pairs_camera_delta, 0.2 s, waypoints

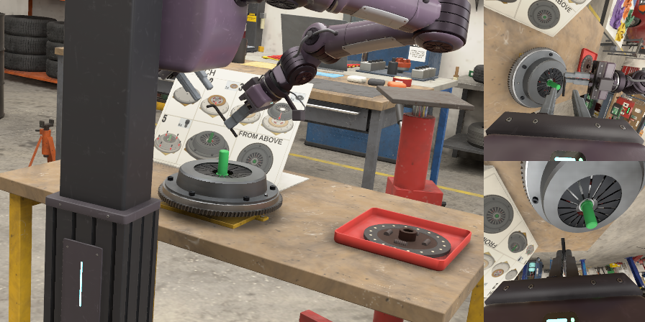R -23 -89 1603, -70 56 44, -41 19 -89, 6. L -93 -164 1611, 58 81 -9, 71 -56 -43, 30. Base. Camera 1296, 9 -97 -24

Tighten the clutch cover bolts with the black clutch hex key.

R: position x=+0 y=+0 z=+1 grip=-6 | L: position x=+0 y=+0 z=+2 rotation rx=-0.1 ry=+0.0 rz=+0.0 | base forward=-6 left=+0 turn_left=-0.7
